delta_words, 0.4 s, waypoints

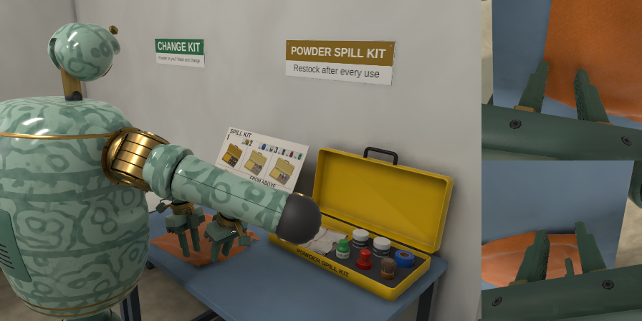R -66 588 965, -23 94 25, -73 0 -68, 30. L -156 622 1045, 15 98 -13, 67 0 75, 30. Base. Camera 653, 0 31 95, 100 2 0

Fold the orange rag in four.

R right 0 L right 1 down 25 near 2 tipaway 0 B500500500
